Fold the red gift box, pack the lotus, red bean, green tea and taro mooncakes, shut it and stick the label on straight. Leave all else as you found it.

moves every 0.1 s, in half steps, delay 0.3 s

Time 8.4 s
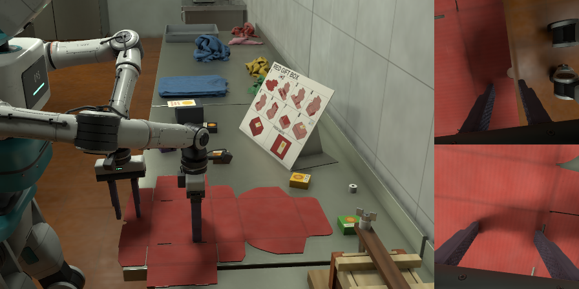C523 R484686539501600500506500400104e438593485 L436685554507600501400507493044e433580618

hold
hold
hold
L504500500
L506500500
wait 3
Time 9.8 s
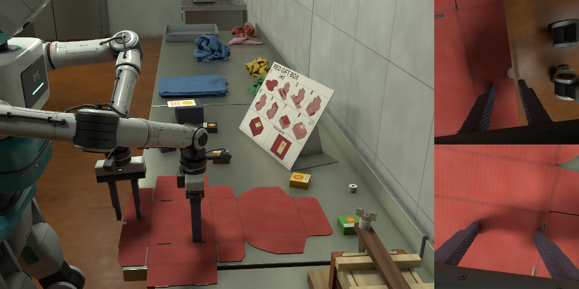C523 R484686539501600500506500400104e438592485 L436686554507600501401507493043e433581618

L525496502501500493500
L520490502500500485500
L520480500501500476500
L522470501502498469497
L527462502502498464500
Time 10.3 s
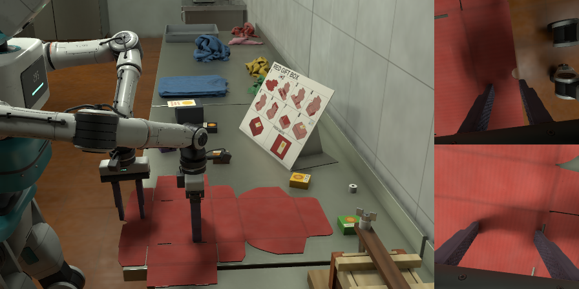C523 R484686539502600500506500400103e438592485 L439686554507600501400507494046e433580618

L533456501501500462500
L546450502501500462500e484452472
L560448503502498464491e484454478
L562462504502498473500e489470489
L562474504502500480500
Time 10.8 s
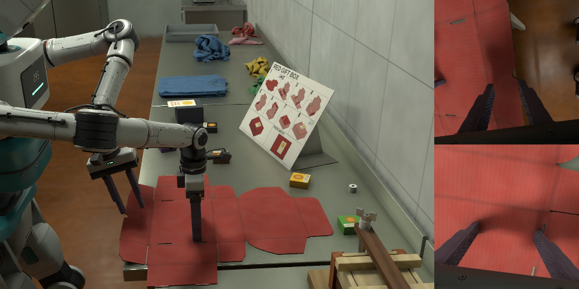C523 R484686539502600500506500400103e438592485 L440678554531595502405531495046e431571613

L567488504503500481500
L567504504502500480500
L562522504501500478500e512542493
L557534502501500478500e519566505
L545542503500500480500e518574506
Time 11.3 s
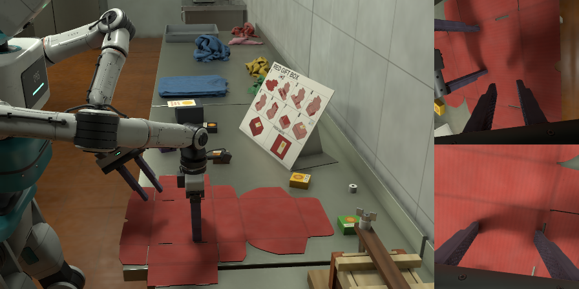C523 R484686539501600500506500400104e438592485 L456668555553585504416553495037e428564610

L531542502499500483500e512568503
L517526499e506540504
L503506501e502512506
L485480506499500509500e502490525
L464460513500500520497e501466548
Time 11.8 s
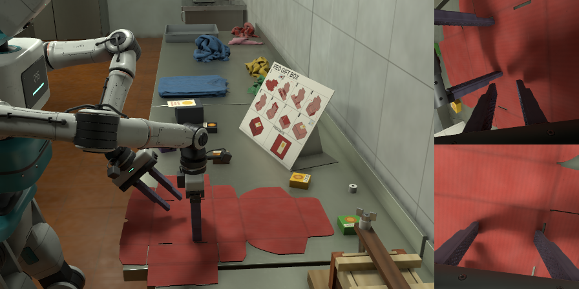C523 R484686539501600500506500400104e438592485 L469677556568573504427569495037e432580610

L441456525496498528500e496458552
L422464535494492533500e493458561
L420476542493482529500
L427486548490474522488
L433496552487470521500
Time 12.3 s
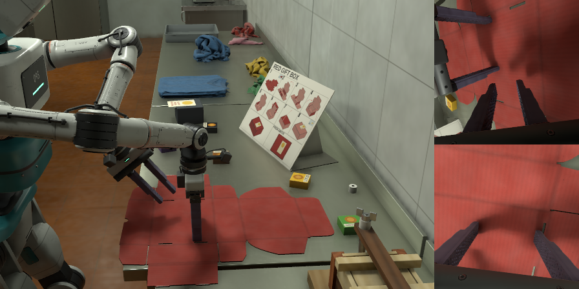C523 R484686539501600500506500400104e438592485 L461670559560580504420560493037e432576619

L439502556487470521486
L446510562487470521500
L453516563489470520494e483508572
L470534556489470520500e482518566
L487550547489470520500
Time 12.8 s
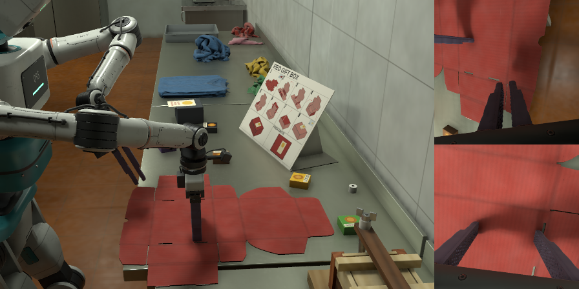C523 R484686539501600500506500400104e438592485 L441666573540591505414540469006e430572636

L500558535488474518500
L508556523490478513500
L507536512495488509500
L506512504
hold
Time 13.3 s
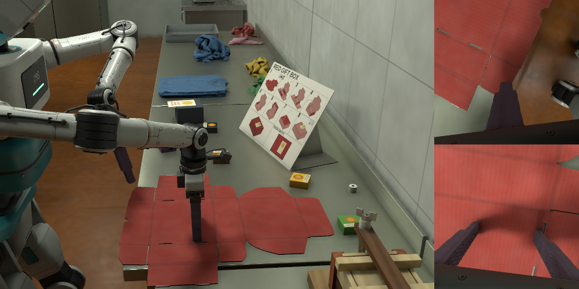C523 R484686539501600500506500400104e438593485 L434676587523597502421520442000e425580654

hold
L505498476503512501510
L506494452504524505518
L508492438503530507500
L509492433503534507528e521490437
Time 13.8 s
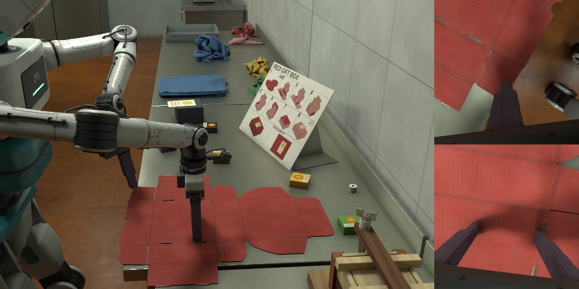C523 R484686539501600500506500400104e438593485 L434680588519598501423515438000e424583656

L510490431503536507500
L510490431505536507510
L508492431505536507500
L509494433503536507507
L507508440503530507500
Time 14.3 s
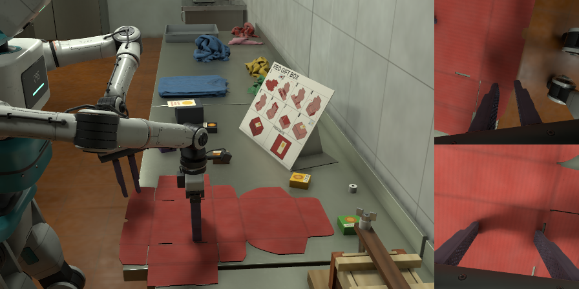C523 R484686539501600500506500400104e438593485 L436678572514599500408513463028e430581641

L507526454502524506500
L506546474
L505556491498504501500e502526484
L504538500e501514491
L503514501500500500500e500506496
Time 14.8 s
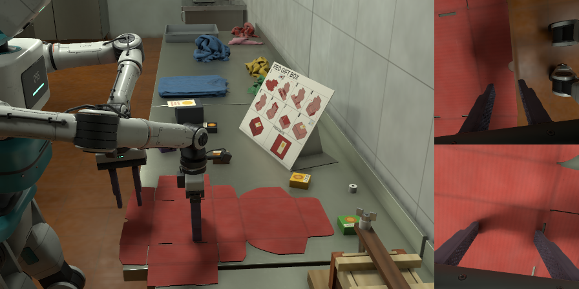C523 R484686539501600500506500400104e438593485 L437678555507600501401507492044e433584625

hold
hold
L502506499
L504508500
L520508500
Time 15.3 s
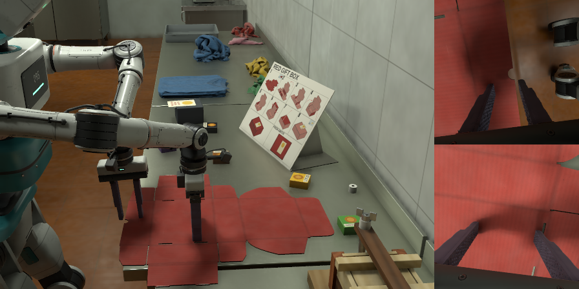C523 R484686539501600500506500400104e438592485 L437686554507600501400507494044e433588623

L533506501
L529504503
L527500502
L525496502501500491500
L522490501500500485500
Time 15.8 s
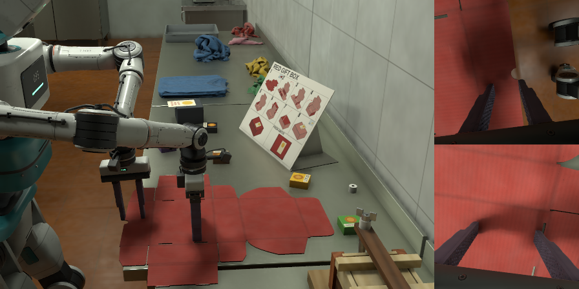C523 R484686539502600500506500400104e438593485 L439686554507600500400507494044e433589623

L524480501501498476500
L524472501501498467497
L529464501501498462500
L535458500501498462500
L548452501501498462494
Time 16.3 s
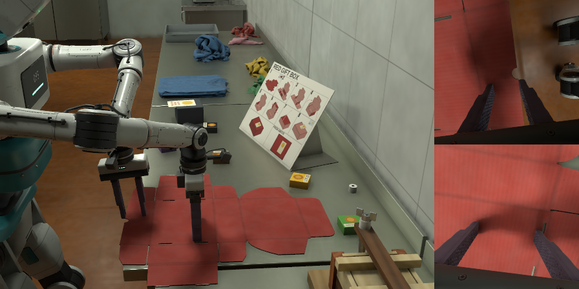C523 R484686539502600500506500400104e438592485 L440685555511599501401511495046e433586622

L562450502502498464491e494456485
L555462503502500475500
L562472502502500480500
L567488504500500480500
L567506504500500480500
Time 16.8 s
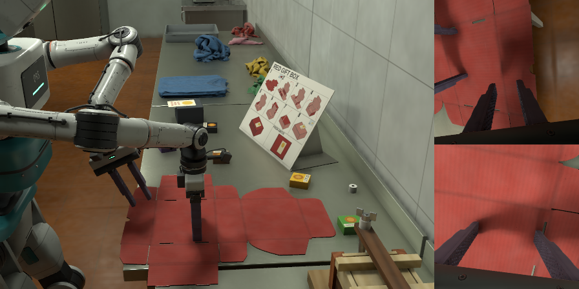C523 R484686540501600500506500400104e438592485 L447672555543590502410543494037e432576618

L564522503501500478500
L557534502501500478500
L544540501500500480500e502530475
L530542500502502484500
L517528499501502491500
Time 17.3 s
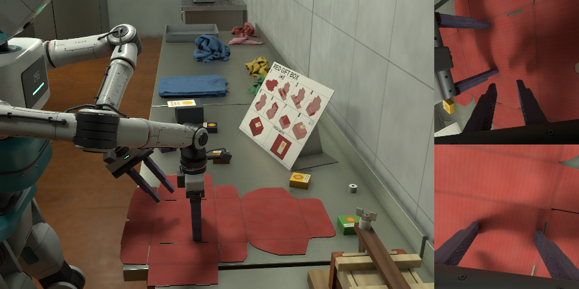C523 R484686540502600500506500400104e438592485 L464670556560580504420560495037e432576616

L503506501499500498500
L483478507499498509500
L464458513498498520497
L441456525497496529500
L422464537496492532500e492452558
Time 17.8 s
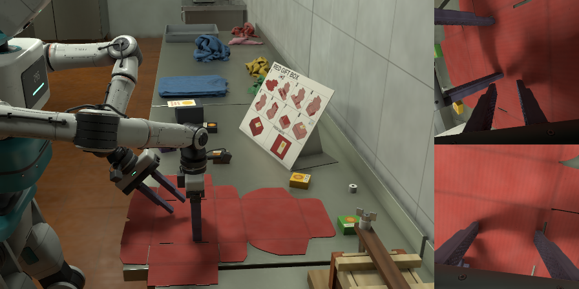C523 R484686540502600500506500400104e438592485 L471677556569572504428570496037e432582612

L421476544492484527500
L427488548488474523500
L435496551487470521488
L439500556487470521474
L446508562489470520500
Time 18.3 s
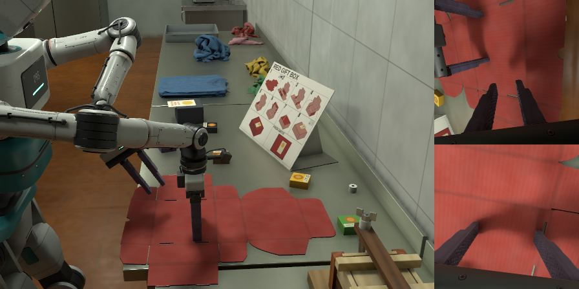C523 R484686540502600500506500400104e438593485 L453667564551586504415551488034e431571626

L456518564489470520494e483508572
L470536556489470520500
L485550546489470520500
L501558534488474518500
L508556525491478515500
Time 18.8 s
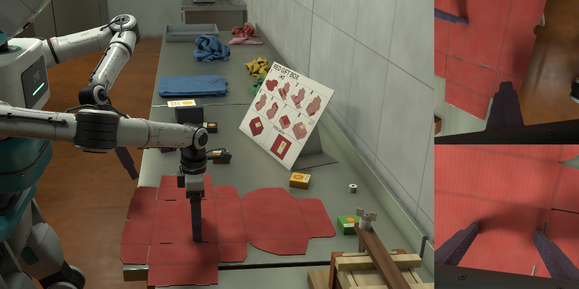C523 R484686540502600500506500400104e438592485 L437667580533594504415532458000e428572644

L507536512495488509500
hold
L504502500
hold
L503500497500502500510
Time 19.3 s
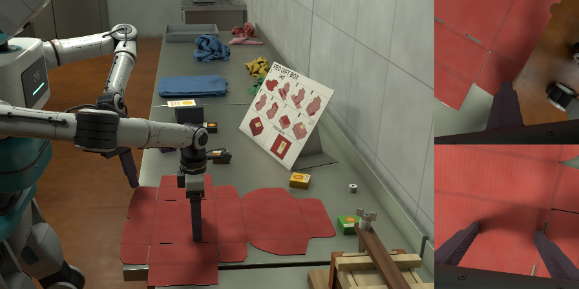C523 R484686540502600500506500400104e438592485 L436680589519598501423515438000e424582656

L505498476503512501509
L507494454504524505518
L507492440503530507500e522488443
L509490433503534507517
L508490431503536507500
L508492431506536508510
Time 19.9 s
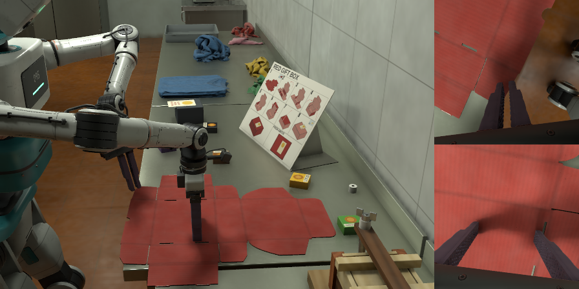C523 R484686540502600500506500400104e438592485 L436679584518598501417515446010e427581651

L509492433505536507500
L509494433503536507507
L508508442503532507500
L506526452502524506500
L504546474501514502500
